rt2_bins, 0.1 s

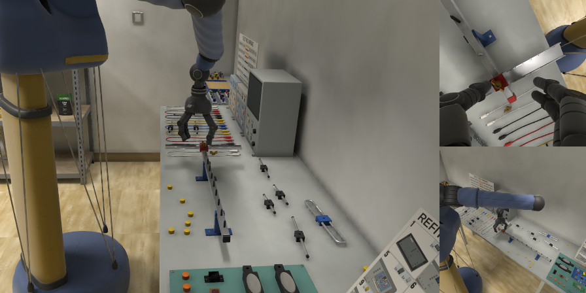R 358 -506 120, -1 0 -100, -37 93 0, 83, tips 0 -55 177, 15 50 178, -15 50 178. Base. Camera -605 -1659 676, 64 68 -37, 74 -67 6

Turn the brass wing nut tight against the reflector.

0 126 127 129 128 128 128 120 128 128 128 128 128 128 128 128 128 128 128 128
